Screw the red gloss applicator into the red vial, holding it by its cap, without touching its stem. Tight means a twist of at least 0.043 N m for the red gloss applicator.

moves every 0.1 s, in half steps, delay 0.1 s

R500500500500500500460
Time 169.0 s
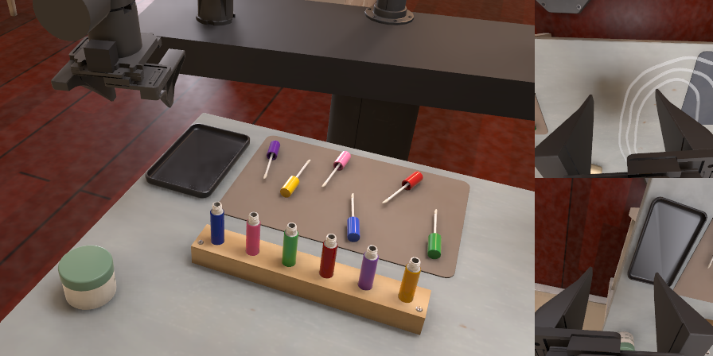C537 R466595419499600499598501479075 L614595387501600499597499478075

R509498502501492502460
R524494506503478503467
R543492505504462507500
R563490503505446509500
R576492497505434511500
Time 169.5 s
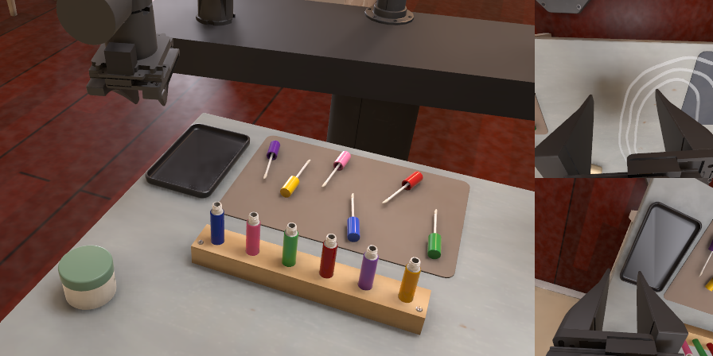C537 R471595419497600501600503492034 L614595387501600499597499478075

R585498491506424513500
R590500489508418514500
R594500488508414514500
R596502488509412516500
R598508487509412516500
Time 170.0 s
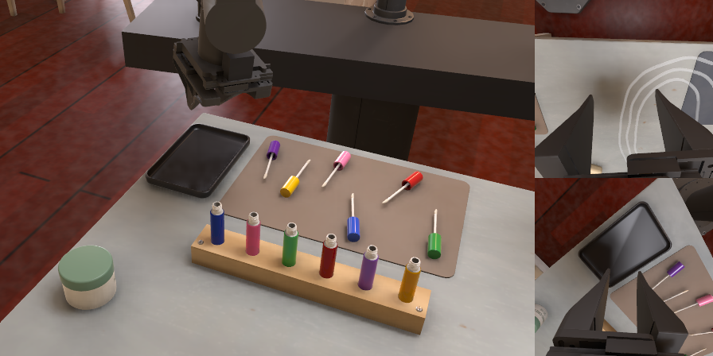C537 R490594417488599500587511547034 L614595387501600499597499478075

R601512488509412516500
R601514488509412516500
R602514486509412518500
R603518484507412519500
R609520480507412519500
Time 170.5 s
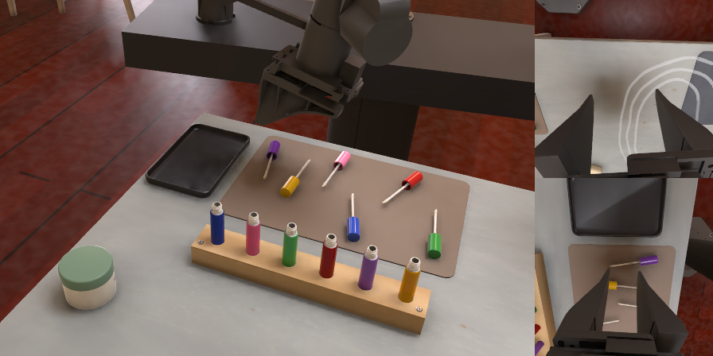C537 R512596414478597494540514591034 L614595387501600499597499478075

R610524477505414517500
R610526477503414518500
R609528480503414520500
R606530485504414522500
R604532487505416524500
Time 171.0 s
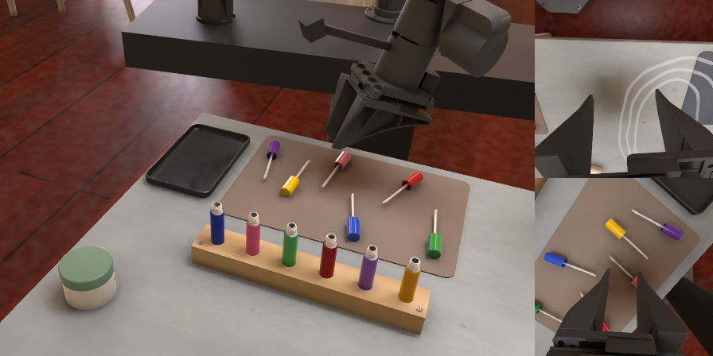C537 R534601410473595482477512597034 L614595387501600499597499478075

R595530490504424522500
R586526488503434520500
R571520488502446516500
R555518489501460512500
R537514492500474508500
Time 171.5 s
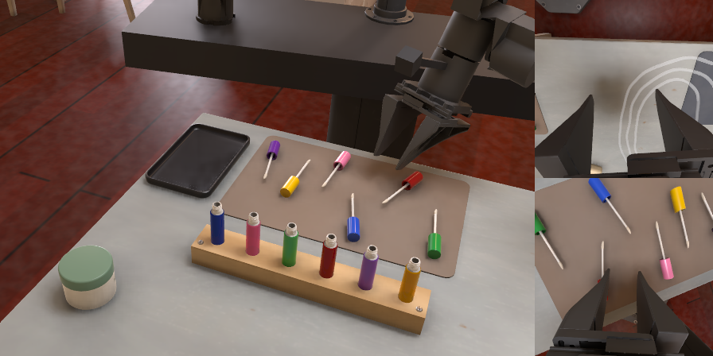C537 R552605408472592472432502574034 L614595387501600499597499478075

R521510494
R511506495499492502500
hold
R506506498499496502494
R515514502499496502500
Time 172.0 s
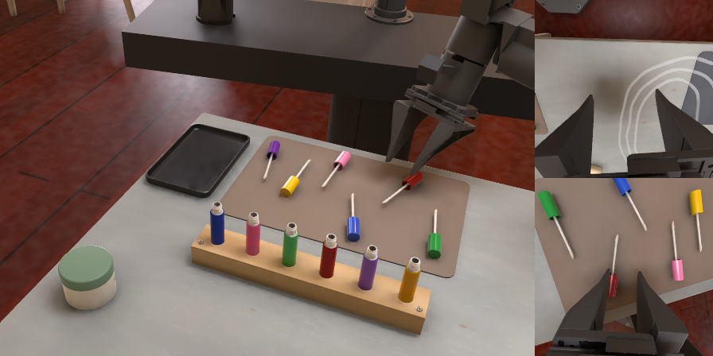C537 R555606407473591470427501568034 L614595387501600499597499478075

R530528504497492505500
R545544506495488505500
R550552507495486505500
R534554503498488507500
R510552499500494506500
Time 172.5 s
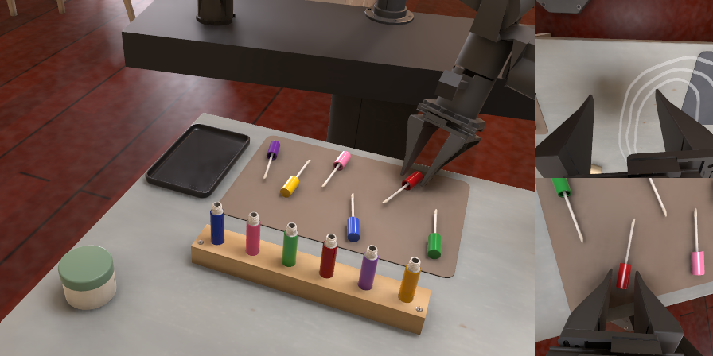C537 R562613409473590467423500563028 L614595387501600499597499478075

R499548498
R500550500503498503485
hold
hold
hold
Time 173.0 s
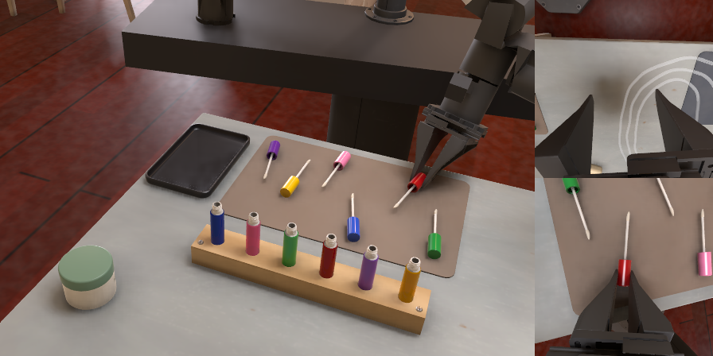C537 R562613408471588463422500563015 L614595387501600499597499478075

R499494502504502499500
R499444498500506494500
R492416486499520482500
R488400466494536464497
R488394441489552445500
R484398428486564433500
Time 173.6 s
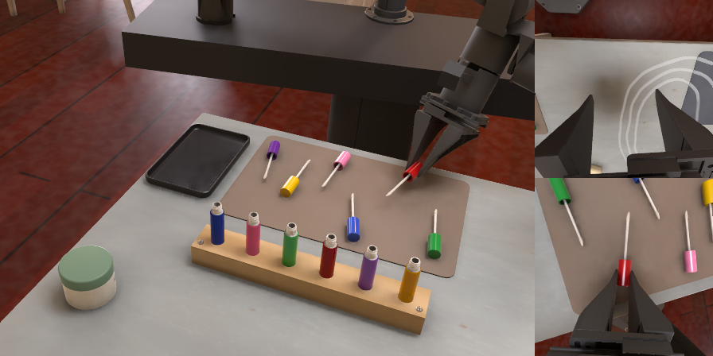C537 R560607407471590468428502570015 L614595387501600499597499478075

R469412428489568430500
R454428434494570433500
R442440440497570437500
R436446441497570437500
R431442438494568435500
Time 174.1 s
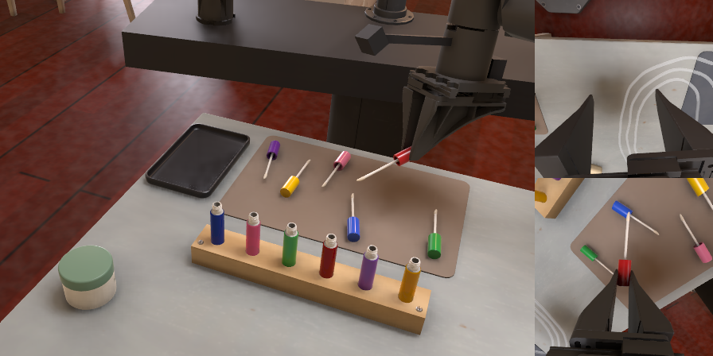C537 R551593393498595470477529593014 L614595387501600499597499478075

R423442441494568435500
R416450445494566433500
R411460448494564433500
R407468451494562433500
R407470456494560433500
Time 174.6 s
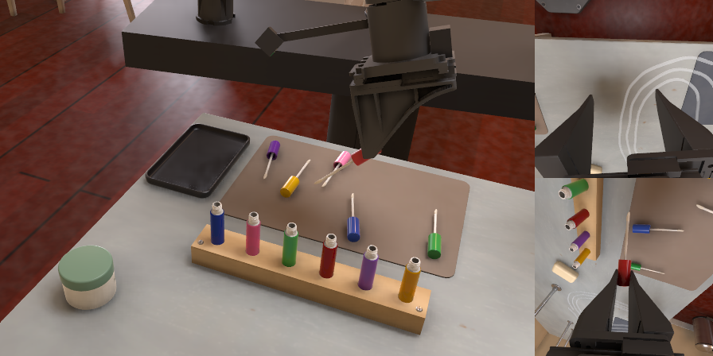C537 R535584380525588460539529588014 L614595387501600499597499478075

R413472462493552438500
R423476470491544446500
R437478476492532457500
R451482482493524467500
R472484489
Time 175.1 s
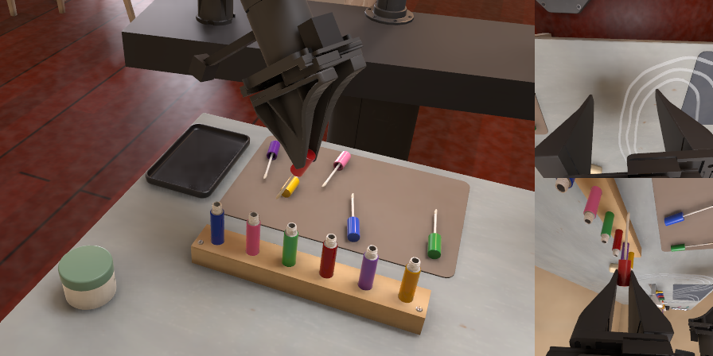C537 R517581372541572444575507565014 L614595387501600499597499478075

R486486496
R496486499496504495500
hold
R498488501
R499490498499500498500
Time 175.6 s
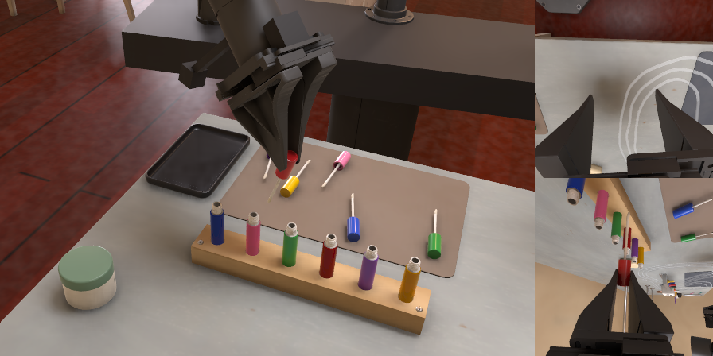C537 R514581371543568441580502560014 L614595387501600499597499478075

R507504494508500506500
R513518486516500514500
R515526471523502523500
R518530468525500524500
R518530474525500522500
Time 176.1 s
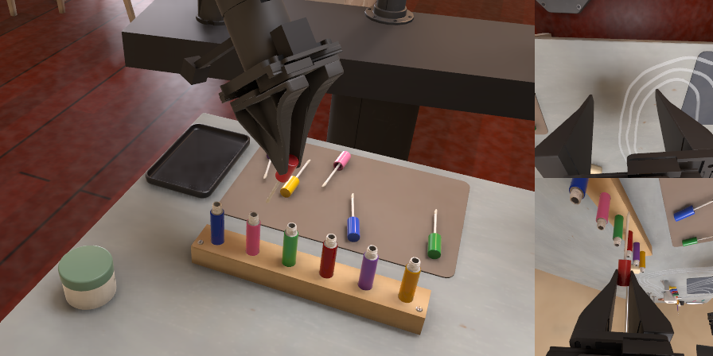C537 R515582369538574445580503560014 L614595387501600499597499478075

R514526484522500519500
R508520492
R504516499
R502510501
hold
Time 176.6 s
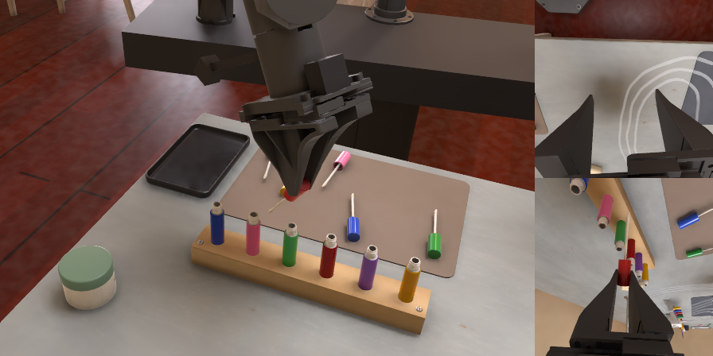C537 R517585365530584455580504560014 L614595387501600499597499478075

hold
R501494502503500503500
R501480504502500501500
R502460501497500497500
R505452496489500491500
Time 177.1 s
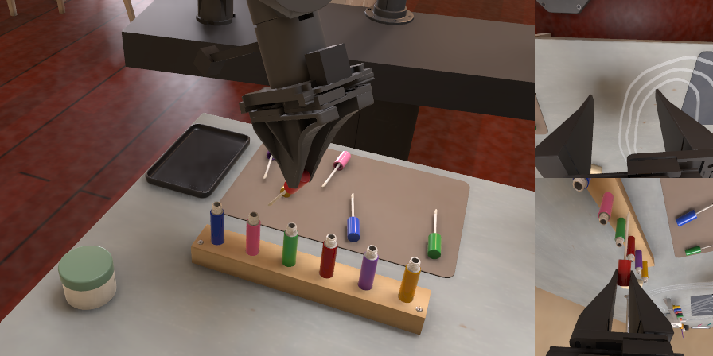C537 R517582365529584455580504560014 L614595387501600499597499478075

R511452495484500486500
R515452494476498482500
R516456489473498478500
R515464487471498477500
R513470488471498477500
